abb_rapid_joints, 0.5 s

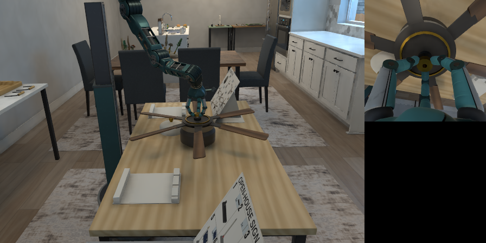R joints 58 38 50 35 -109 62, 373 -359 168, 0 0 -100, -42 -91 0, 28, tips 0 -23 152, 18 11 152, -20 12 152. Torso joints 811. Base. Camera 47 -1825 723, 15 92 -37, 98 -18 -3
MoveAbsJ [58.2,37.9,50.3,34.9,-109.2,62.1], vmax, fine, tool0;
g_MoveTo 28.4;
Set_thumb [0.0,-23.0,151.9];
Set_index [18.4,10.6,151.7];
Set_middle [-20.1,11.6,151.7];
Set_torso [811.0];
Set_base [0.0,0.0,0.0];

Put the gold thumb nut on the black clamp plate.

MoveAbsJ [58.2,38.5,47.7,34.5,-107.7,61.0], vmax, fine, tool0;
g_MoveTo 13.7;
Set_thumb [0.0,-5.7,143.9];
Set_index [1.4,1.6,143.2];
Set_middle [0.0,4.6,141.8];
